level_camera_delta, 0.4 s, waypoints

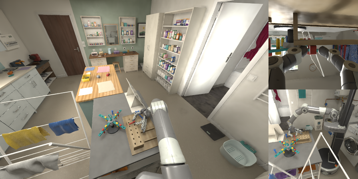R 11 793 554, -80 36 -47, 49 -4 -87, 22, tips 0 -24 176, 30 125 157, 0 21 178, -30 125 157. Base. Camera 1738, 0 58 81, 100 0 0

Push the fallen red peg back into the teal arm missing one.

R500500500500500501491t500505500m500495500r500500500 B500500500
